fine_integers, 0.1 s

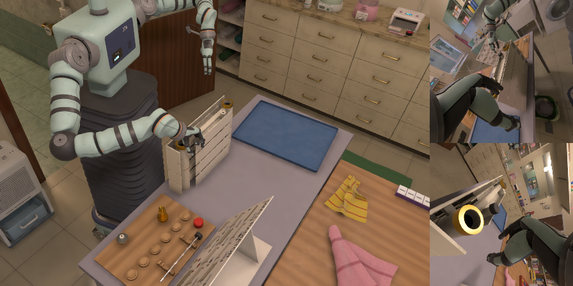R 484 -228 1097, 35 -4 -94, 36 93 10, 23, tips 13 15 105, 13 64 106, 5 37 62. L 354 167 1168, 0 0 -100, -50 87 0, 66, tips 13 1 104, 18 -79 106, 3 -78 106. Base. Camera 821 -1034 1968, -23 68 -69, 93 36 4
48371,-22807,109674,5325,27308,465,2299,1281,1469,10491,1291,6363,10551,530,3692,6180,35367,16651,116832,8137,-30322,20,6641,1318,54,10445,1753,-7863,10567,297,-7832,10555,0,0,0

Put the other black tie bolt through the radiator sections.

49449,-25163,107889,7515,27128,291,2322,1214,1410,10492,1291,6349,10551,530,3694,6193,35356,16615,116842,8137,-30325,11,6685,1308,54,10442,1746,-7911,10557,301,-7837,10555,2,3,2
